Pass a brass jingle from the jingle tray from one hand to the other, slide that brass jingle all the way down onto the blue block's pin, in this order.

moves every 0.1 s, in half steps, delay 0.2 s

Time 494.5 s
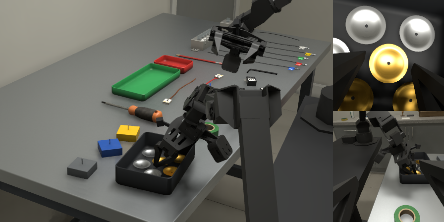C525 R544619577470515406406481527066 L505665527458587524543496590050

L495498502502498501460
L495498502502500501460
L497498503502500501490
L497498503502500501490
L497498503502500501490
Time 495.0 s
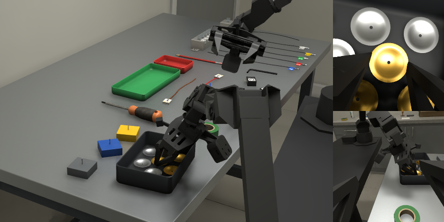C525 R544619577470515406406481527066 L505665527457587524543496590038

hold
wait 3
R486484499505496521490 L499454508506500500500
R468480498508490544500 L503412514511500500500
R445476493514484572500 L505378515513500501500
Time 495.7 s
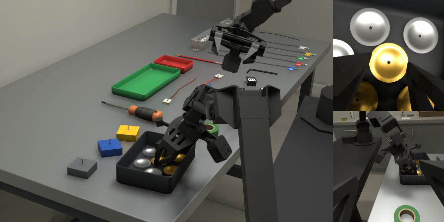C525 R544619577470515406406481527064 L505665527457587524543496590037

R426478490517480593500 L505350515
R418480485518478606500 L504330512519498501500
R414484483518478612500 L502326507522496498500
R416486479517478614500 L496336511533490494500
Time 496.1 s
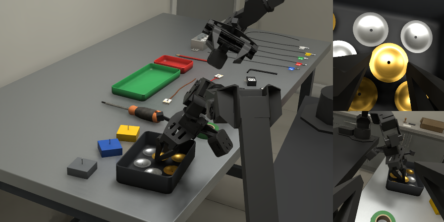C525 R537617576473512405418446517056 L505658527457587523543497590037

R417488476516480616500 L488348515544484487500
R419488470514482615500 L479358522554476483500
R422490465514482617500 L471366525563472478500
R425494462511484618500 L470372522565470476500
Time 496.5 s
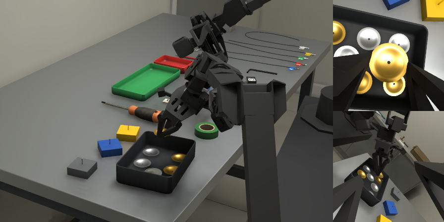C525 R524616574478507403464407501056 L505643528460586530538486592037

R428498459509484618500 L469376518566472475500
R432500456507486619500 L469374513564472474500
R433502452507488619500 L468370509564472474500
R438504451504490620500 L467368506564472474500
